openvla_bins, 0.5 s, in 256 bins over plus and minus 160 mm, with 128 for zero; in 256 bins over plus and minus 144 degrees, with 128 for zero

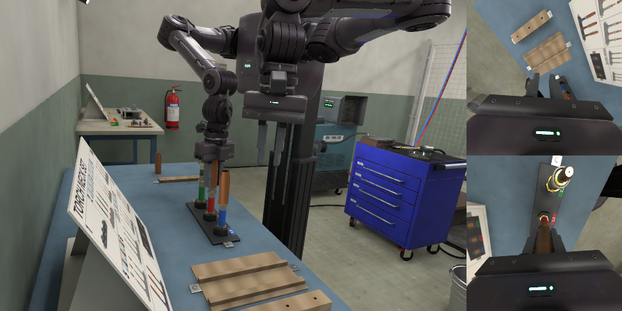R -60 77 904, -8 96 26, 76 -11 65, 27. L 68 4 590, -8 96 26, -97 -13 19, 20. Base. Camera 434, 8 -96 -25

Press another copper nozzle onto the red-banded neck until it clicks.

127 140 131 128 128 128 0 128 128 128 128 128 128 46 128 128 128
